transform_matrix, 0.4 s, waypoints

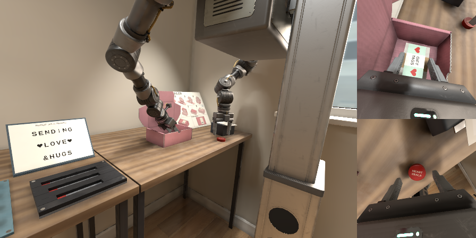R 280 -342 48, -1 0 -100, -54 -84 0, 80. L 476 -139 46, 1 -71 -71, -100 3 -5, 61. Base. Camera -147 540 299, 65 -74 -19, -75 -66 5
right matrix: 0.843 -0.537 -0.006 0.280 -0.537 -0.844 0.000 -0.342 -0.005 0.004 -1.000 0.048; gripper: 0.080
left matrix: -0.054 -0.998 0.014 0.476 -0.708 0.028 -0.706 -0.139 0.704 -0.049 -0.708 0.046; gripper: 0.061
base: 0.000 0.000 0.000

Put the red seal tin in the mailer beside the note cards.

right matrix: 0.843 -0.537 -0.007 0.279 -0.537 -0.843 -0.001 -0.345 -0.005 0.005 -1.000 0.016; gripper: 0.045
left matrix: -0.056 -0.998 0.015 0.474 -0.707 0.029 -0.706 -0.139 0.705 -0.050 -0.708 0.110
